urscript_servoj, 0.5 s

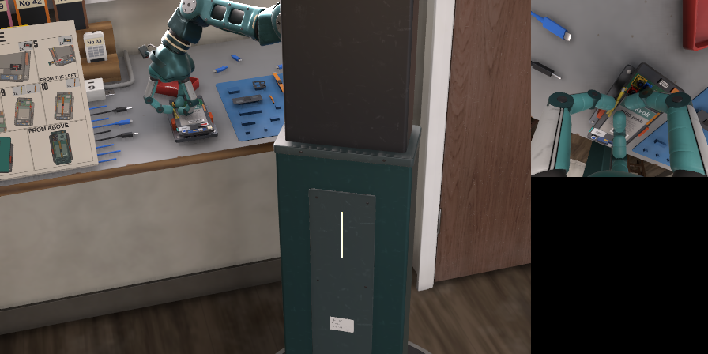R joints -68 21 68 35 -67 119, 196 444 27, -1 0 -100, 53 -85 0, 17, tips 0 -16 137, 15 9 137, -15 9 137. Torso joints 821. Base. Camera -1395 -237 979, 80 24 -55, 26 -96 -5
servoj([-1.1869, 0.3603, 1.1937, 0.6035, -1.1680, 2.0740])
rq_move(226)
set_thumb([0.000, -0.016, 0.137])
set_index([0.015, 0.009, 0.137])
set_middle([-0.015, 0.009, 0.137])
set_torso([0.821])
set_base([0.000, 0.000, 0.0000])

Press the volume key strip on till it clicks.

servoj([-1.1858, 0.3520, 1.2819, 0.5884, -1.2345, 2.1201])
rq_move(227)
set_index([0.014, 0.008, 0.137])
set_middle([-0.014, 0.008, 0.137])
set_base([0.000, 0.000, -0.0003])
